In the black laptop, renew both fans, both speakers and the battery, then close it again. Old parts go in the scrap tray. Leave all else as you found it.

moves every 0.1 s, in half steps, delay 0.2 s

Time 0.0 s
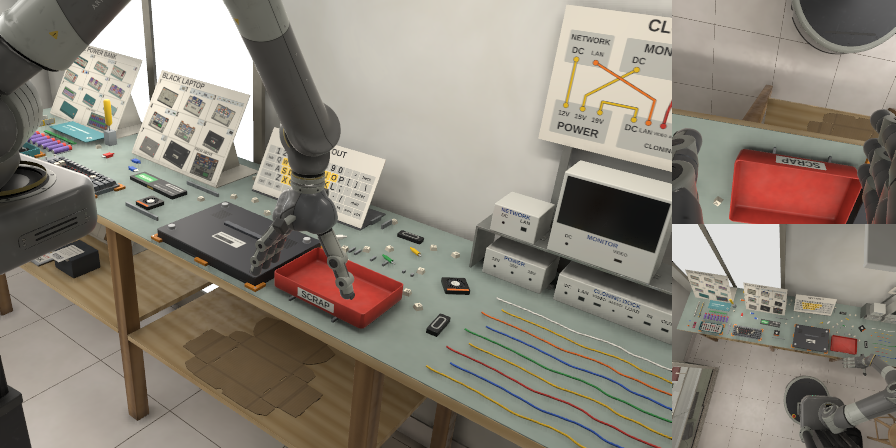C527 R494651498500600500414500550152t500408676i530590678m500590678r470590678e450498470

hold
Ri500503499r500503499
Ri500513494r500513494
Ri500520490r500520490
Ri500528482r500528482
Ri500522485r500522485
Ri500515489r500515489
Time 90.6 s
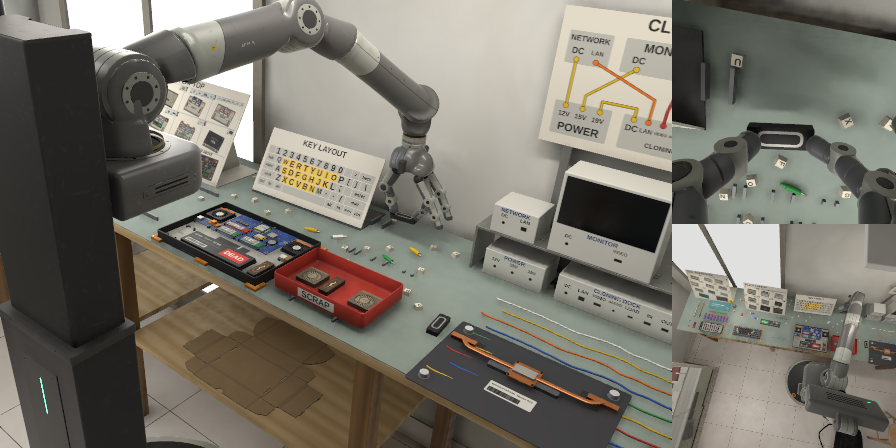C527 R557670615500600501585500448043t500465676i530606670m500532678r470604672e482548573

R393498491498470501500i500495502r500498501
R396500492498470501500r500498501
R394500493499470503500
R394500493499470503500
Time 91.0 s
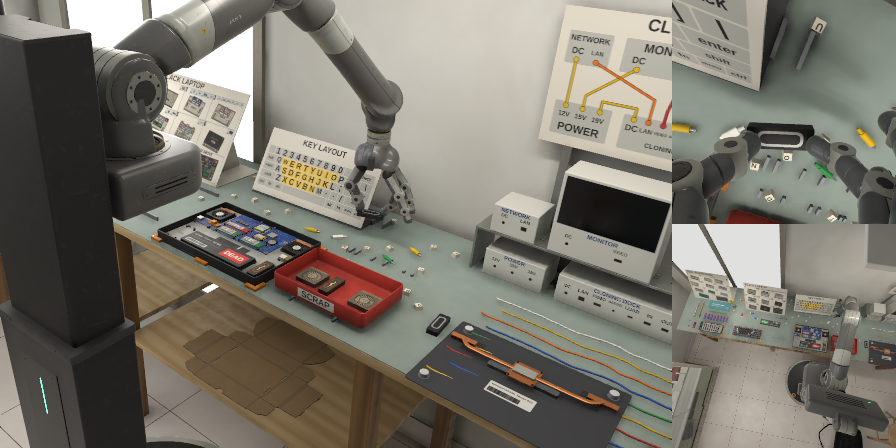C527 R532668614501600500596499471043t500465676i530596675m500532678r470600674e471530575

R396500492498470501500
R394500493498470501500
R394500493498470501500
R396500492498470501500
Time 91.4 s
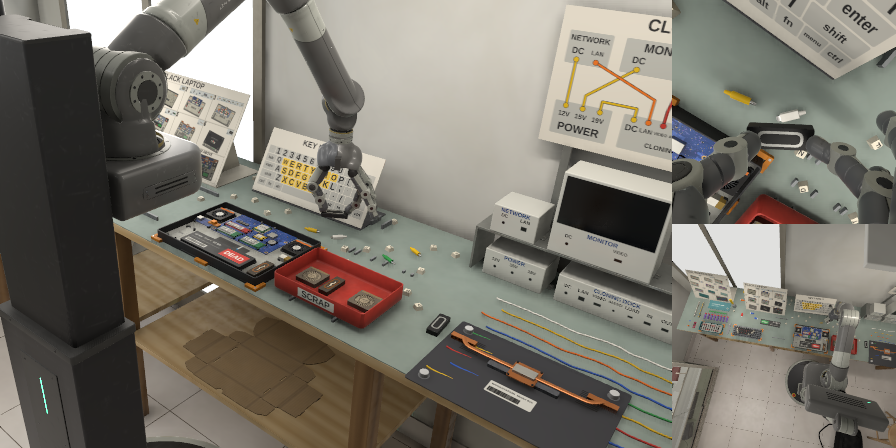C527 R508668612500600500600500494043t500465676i530595676m500532678r470599675e462520575

R396500492501470502500
R394500493501472502500
R394500493498472501500
R394500493498470501500
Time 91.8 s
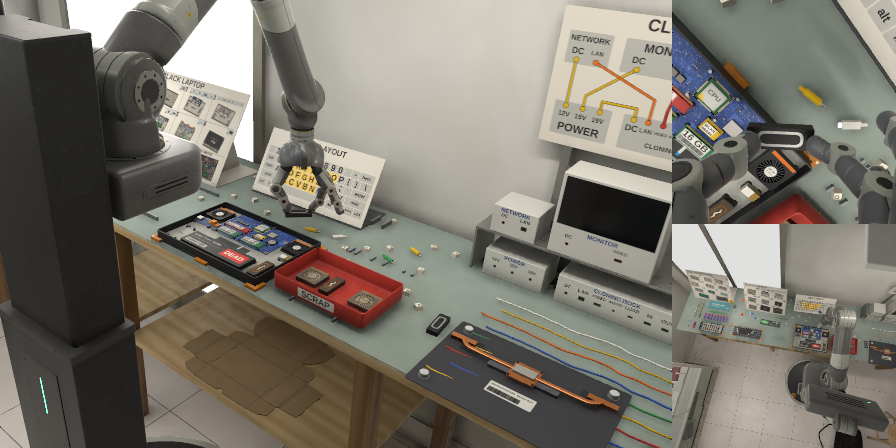C527 R485668611500600501598500518043t500465676i530595676m500532678r470599675e452512575

R394500493498470501500
R396500492498470501500
R394500493499470503500
R394498493501470502500
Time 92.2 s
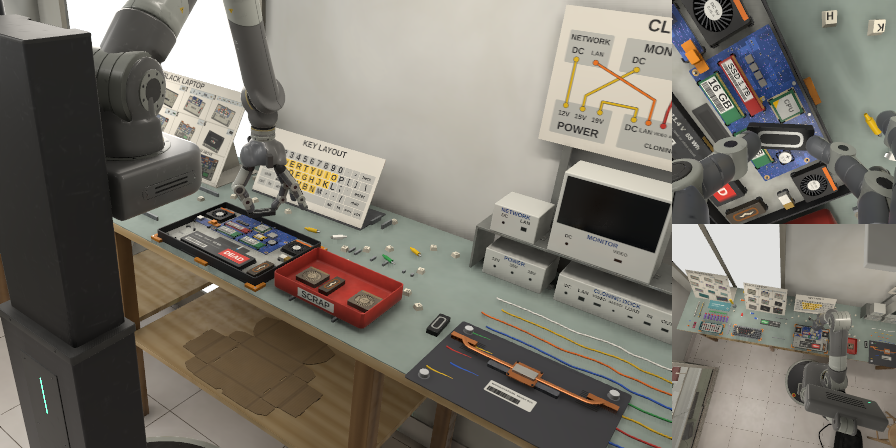C527 R461668609500600500592500540043t500465676i530595676m500532678r470599675e441508576

R396500492500470500500
R394500493498470501500
R394502493498470501500
R406508494500472500500
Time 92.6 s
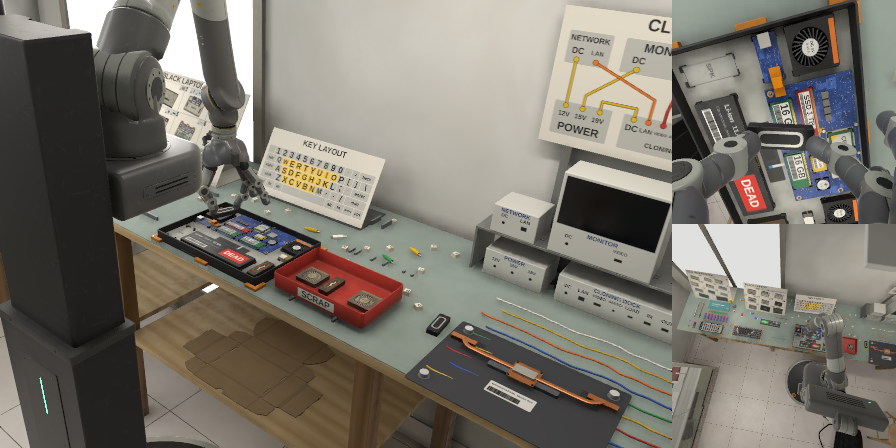C527 R437668607500600500580500560043t500465676i530595676m500532678r470599675e428505577

R422518494500476500500
R445530495501484502500
R467536497501492502500
R487528500
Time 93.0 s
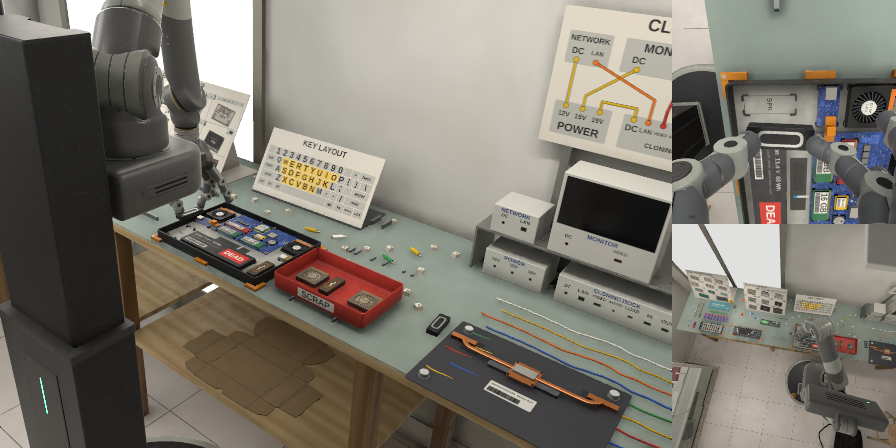C527 R416670606500600500565500576043t500465676i530595676m500532678r470599675e414506579

R497516499
R500506500
hold
hold
